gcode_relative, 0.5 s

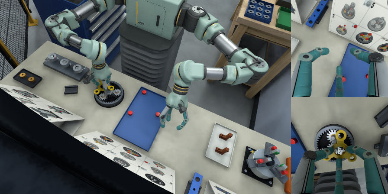R 454 -75 95, 0 0 -100, -65 -76 0, 36, tips 0 -25 146, 26 14 147, -20 10 147. L 523 321 158, 57 12 -82, 70 -60 40, 62, tips 0 39 146, 33 -20 147, -33 -20 146. Base. Camera 886 322 896, -50 -18 -85, -44 89 7

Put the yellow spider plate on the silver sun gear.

T1 G91 G1 X-6.8 Y18.3 Z-5.1 A-0.1 B0.0 C0.8 S21.1
T2 G91 G1 X0.0 Y0.0 Z0.0 A0.0 B0.0 C0.0 S62.1
